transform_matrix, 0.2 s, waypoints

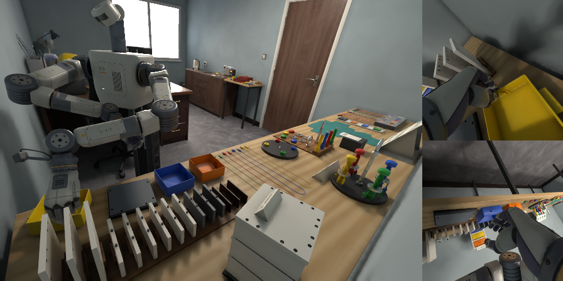R 341 239 910, 73 68 1, -48 52 -71, 27, tips 15 26 125, 21 67 125, 4 68 125, -12 69 122, -28 71 109. L 680 254 830, 0 0 -100, -81 -59 0, 0, tips 16 -40 124, 24 -52 125, 7 -52 125, -10 -42 56, -22 -42 51. Base. Camera 956 738 1314, -87 -21 -44, -27 96 8
right matrix: 0.491 -0.476 0.729 0.341 -0.515 0.517 0.684 0.239 -0.703 -0.711 0.008 0.910; gripper: 0.027; thumb: 0.015 0.026 0.125; index: 0.021 0.067 0.125; middle: 0.004 0.068 0.125; ring: -0.012 0.069 0.122; little: -0.028 0.071 0.109
left matrix: 0.585 -0.811 0.000 0.680 -0.811 -0.585 0.001 0.254 0.000 -0.001 -1.000 0.830; gripper: 0.000; thumb: 0.016 -0.040 0.124; index: 0.024 -0.052 0.125; middle: 0.007 -0.052 0.125; ring: -0.010 -0.042 0.056; little: -0.022 -0.042 0.051
base: 0.000 0.000 0.000

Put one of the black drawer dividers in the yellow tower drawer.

right matrix: 0.491 -0.476 0.730 0.341 -0.515 0.517 0.684 0.239 -0.703 -0.711 0.008 0.910; index: 0.021 0.068 0.126; middle: 0.004 0.068 0.124; little: -0.027 0.071 0.109
left matrix: 0.436 -0.900 0.006 0.689 -0.900 -0.436 0.001 0.247 0.001 -0.006 -1.000 0.830; thumb: 0.018 -0.063 0.113; index: 0.021 -0.040 0.120; middle: 0.005 -0.042 0.119; ring: -0.011 -0.042 0.057
